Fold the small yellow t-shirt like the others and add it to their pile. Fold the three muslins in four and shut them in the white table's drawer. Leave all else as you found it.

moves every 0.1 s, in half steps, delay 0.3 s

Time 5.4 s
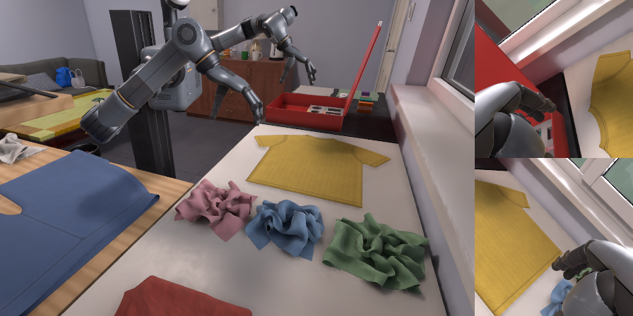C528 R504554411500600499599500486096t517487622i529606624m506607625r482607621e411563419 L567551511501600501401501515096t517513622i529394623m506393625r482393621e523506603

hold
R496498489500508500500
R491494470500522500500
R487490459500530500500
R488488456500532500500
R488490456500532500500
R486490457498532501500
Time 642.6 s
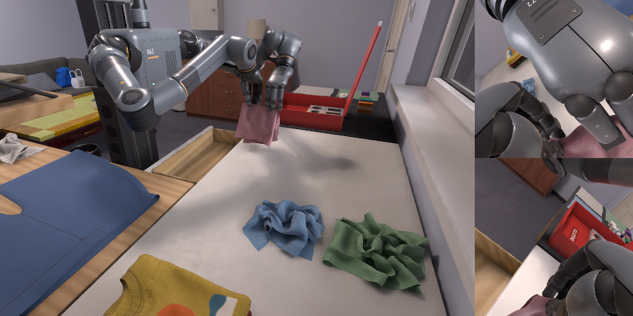C528 R517565480500600500540500592000t515546620i525559624m506561625r487554621e443550408 L538566470500600500540500591000t517455621i525442624m506444624r487448621e515548566

R473500533 L475500532
R473500533 L475500532
R474502530501500502500 L475502529
R474502527 L475502529
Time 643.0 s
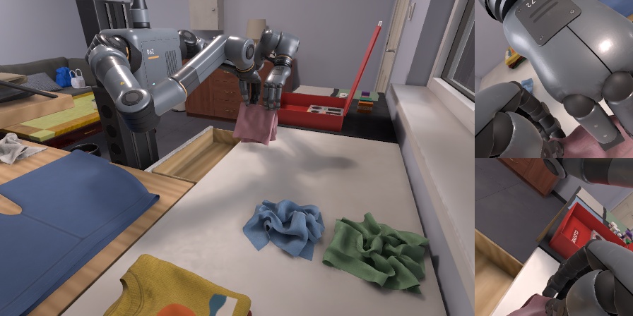C528 R514565483500600500540500592000t515546620i525559624m506561625r487554621e442550408 L535566474500600500540500591000t517455621i525442624m506444624r487448621e514549571

R475500529 L476502531
R474500530 L475500529
R474500530 L475500529
R474500530 L475502529
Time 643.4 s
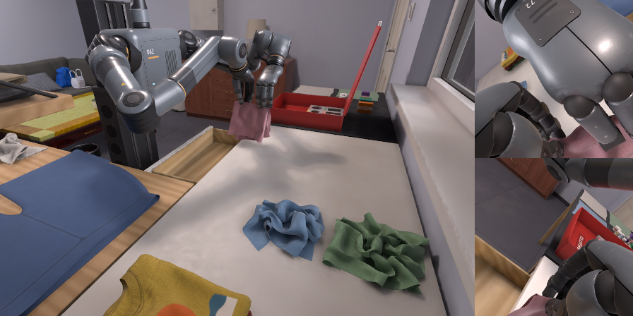C528 R508566489500600500540500592000t515546620i525559624m506561625r487554621e443552409 L530566480500600500540500591000t517455621i525442624m506444624r487448621e512552579

R474500530 L475502529
R475500529 L478500530
R475500529 L478500530e489498532
R474502530 L475502529e487498533
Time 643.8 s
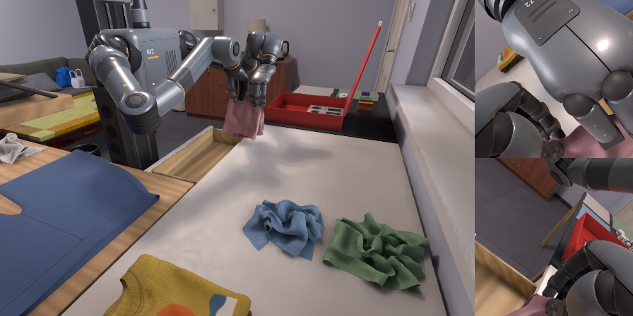C528 R503566496500600500540500592000t515546620i525559624m506561625r487554621e443553410 L524566487500600500540500591000t517455621i525442624m506444624r487448621e509553586

R474502530503500501500 L475502529
R474500530 L475502529
R476506531 L479506531
R479510531 L482510532
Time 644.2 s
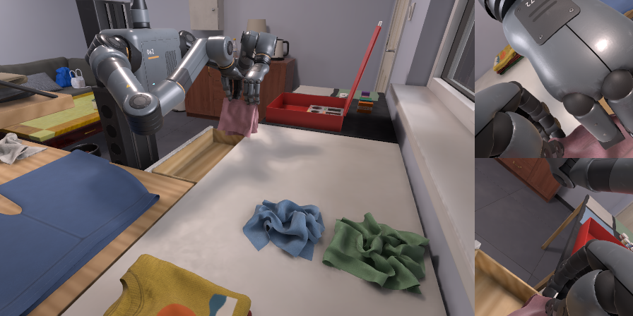C528 R498566503500600500540500592000t515546620i525559624m506561625r487554621e444554412 L519567493500600500540500591000t517455621i525442624m506444624r487448621e506553593

R480512533 L483512534
R480512533 L482514532
R478512534 L482514532
R480514533 L483512534
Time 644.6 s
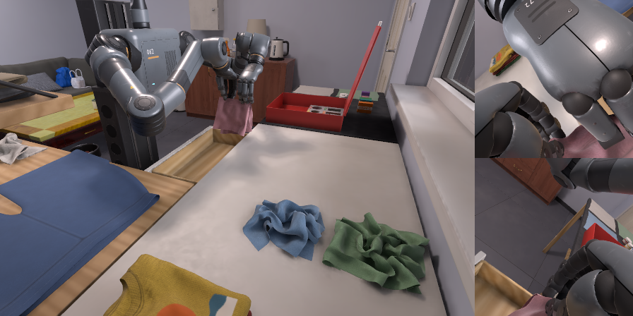C528 R493568509500600501541499591000t515546620i525559624m506561625r487554621e446556414 L514568500500600500540500591000t517455621i525442624m506444624r487448621e501554601

R480514533500498500500 L483512534
R480512533 L484514531
R478512534 L484514531
R480514533 L483512534
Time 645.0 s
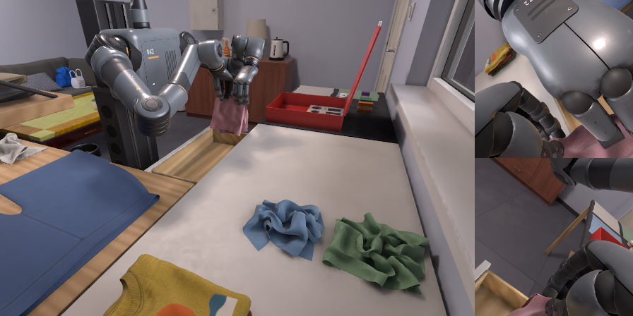C528 R489571517500600501540499591000t515546620i525559624m506561625r487555621e449557418 L510571507500600500540500591000t517455621i525442624m506444624r487448621e496554608

R480512533 L483512534
R482514532 L484514531
R488520526 L491520524
R497526518 L501526518
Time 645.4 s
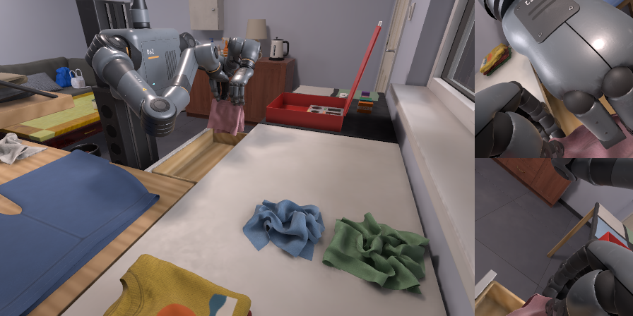C528 R485574524500600501540500592000t515546620i525559624m506561625r487555621e451559422 L506574515500600500541500591000t517455621i525442624m506444624r487448621e489554616

R501528513 L507528515
R503528512 L508528514
R502528515 L506528513
R502528515 L506528513
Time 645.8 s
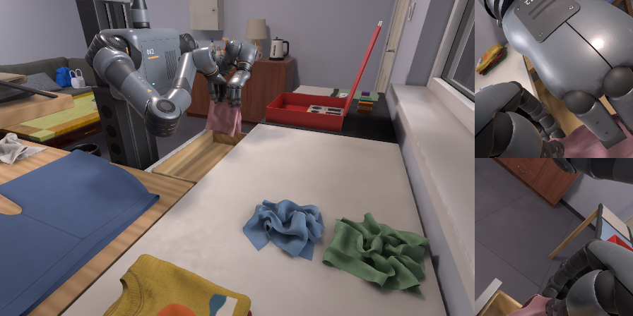C528 R483578529500600500540500592000t515546620i525559624m506561625r487555621e452562425 L504579520500600500541500591000t517455621i525442624m506444624r487448621e483554620

R502530515 L506528513
R503530512 L507528512
R501524509 L507524508
R499520503 L504520502
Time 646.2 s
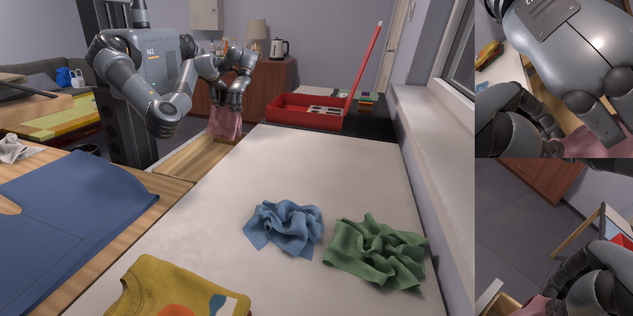C528 R484584532500600501540500592000t515546620i525559624m506561625r487555621e452564427 L505585523500600500541500591000t517455621i525442624m506444624r487448621e479555622

R497520499 L502518499
R499520498 L503520498
R500520500 L503520498
R498518501 L504518500
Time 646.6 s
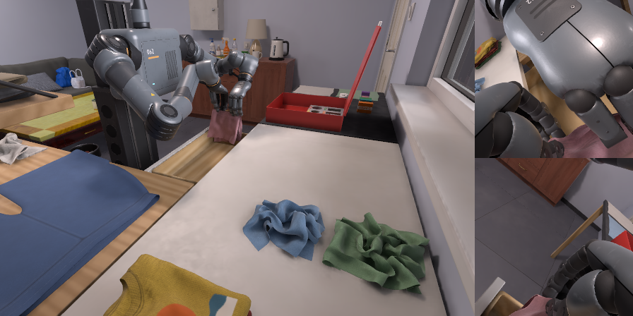C528 R484590534500600501540500592000t515546620i525559624m506561625r487555621e451566428 L505590524500600500541500591000t517455621i525442624m506444624r487448621e477556623

R498512501 L503510501
hold
hold
L503500498
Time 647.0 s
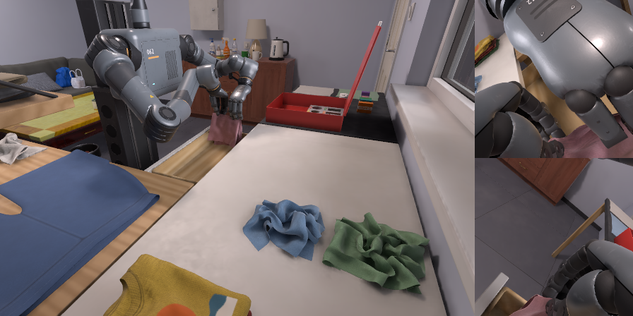C528 R484593534500600501540500592000t515546620i525559624m506561625r487555621e449567428 L505594524500600500541500591000t517455621i525442624m506444624r487448621e476557623

hold
hold
hold
hold
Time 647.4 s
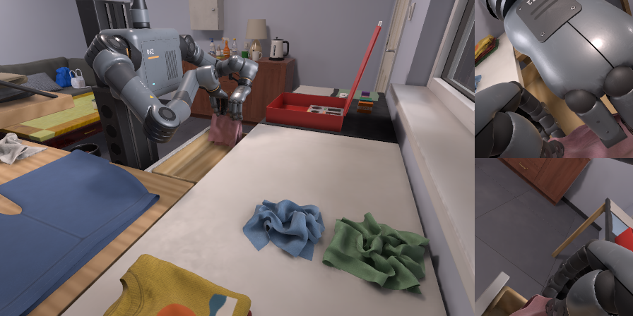C528 R484594534500600501540500592000t515546620i525559624m506561625r487555621e449567428 L505594524500600500541500591000t517455621i525442624m506444624r487448621e477557623

hold
hold
hold
hold
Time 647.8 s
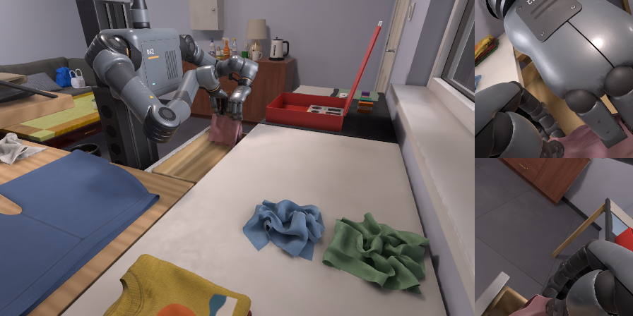C528 R484594534500600501540500592000t515546620i525559624m506561625r487555621e449567428 L505594524500600500541500591000t517455621i525442624m506444624r487448621e477557623

hold
hold
L503500501
R501504502 L505504501
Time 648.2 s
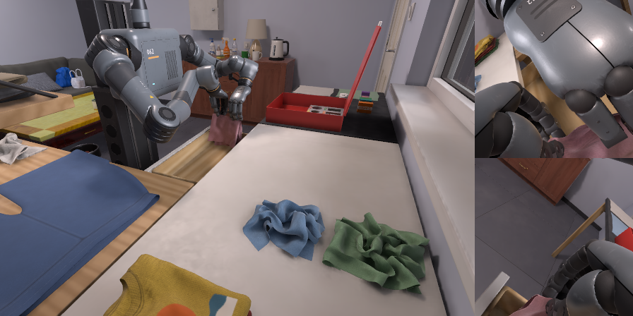C528 R484594534500600501540500592000t515546620i525559624m506561625r487555621e449567428 L505594524500600500541500591000t517455621i525442624m506444624r487448621e477557623

R502508503 L507508503
R501510506 L507510503
R501510506 L505510504
R500510504499500498500 L505510504500498500500
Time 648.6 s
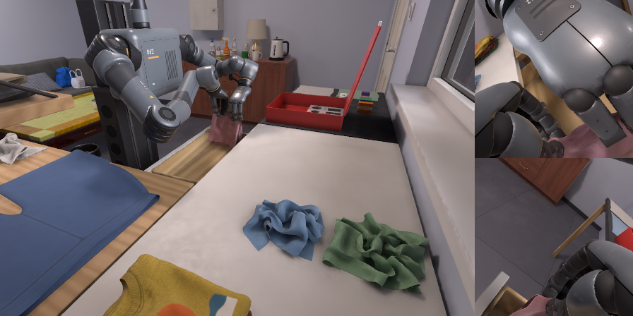C528 R485594534500600501540500592000t515546620i525559624m506561625r487555621e449567428 L506595525500600500541500591000t517455621i525442624m506444624r487448621e476557623

R501510502 L504510500
R498508497 L504508495
R496508493 L502508492
R495508491 L499508491
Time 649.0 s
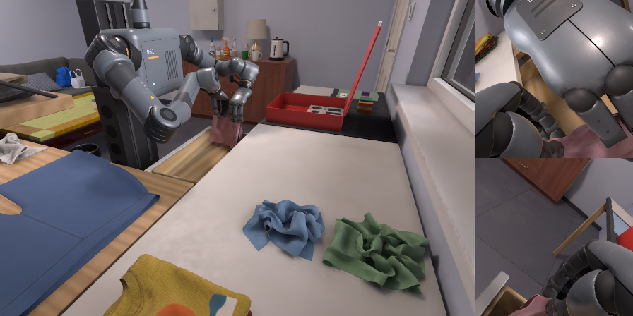C528 R485597535501600500540500592000t515546620i525559624m506561625r487555621e449568429 L506597526500600500540500592000t517455621i525442624m506444624r487448621e475557623

R495508491 L499506491
R495508491 L499506491
R495508491 L499508491
R495508491 L500508488
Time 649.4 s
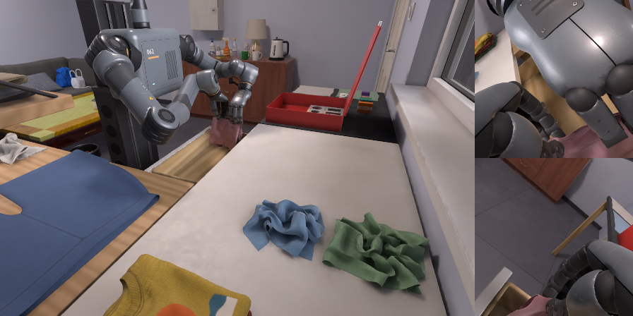C528 R484598533501600500540500592000t515546620i525559624m506561625r487555621e448568428 L505599524500600501540500592000t517455621i525442624m506444624r487448621e476558622

R495508491 L500506488
R495508491 L499506491
R495508491 L499506491
R495508491 L499508491
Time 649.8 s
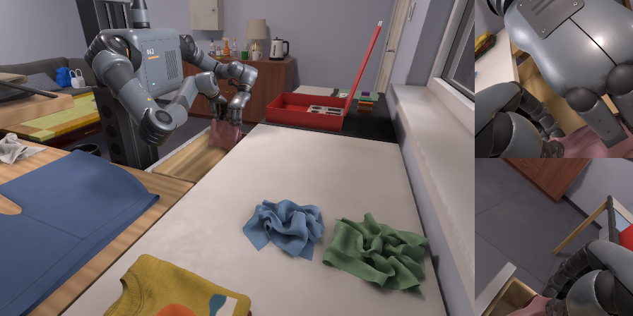C528 R484600532501600500540500592000t515546620i525559624m506561625r487555621e446569426 L505601522500600501540500592000t517455621i525442624m506444624r487448621e476559621

R497508490 L501508490
R498508492 L501506490
R496508493 L499506491
R495508491 L499508491497500499500
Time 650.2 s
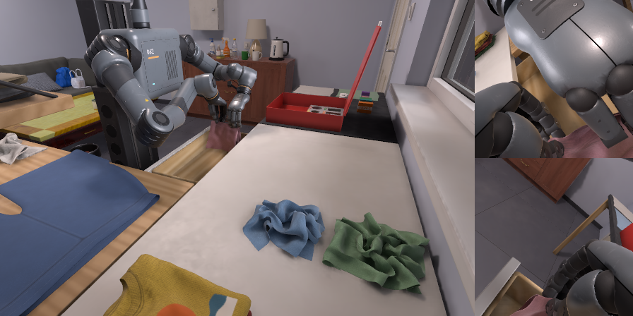C528 R483602530501600500540500592000t515546620i525559624m506561625r487555621e444569424 L504602521500600501540500592000t517455621i525442624m506444624r487448621e477561620

R495508491 L498508489
R495508491 L498506489
R495508491 L499506491
R495508491 L501508490
